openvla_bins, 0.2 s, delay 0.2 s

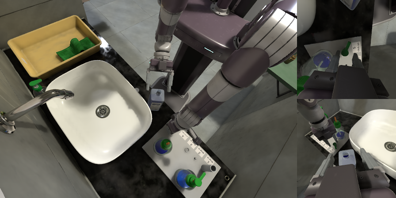R 44 -47 632, -9 98 16, -99 -7 -11, 85. L 118 143 676, -12 41 91, 91 -33 27, 41. Base. Camera 1476, 13 -41 -90

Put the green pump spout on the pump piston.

126 144 152 128 128 128 229 127 131 135 127 127 128 37 128 128 128
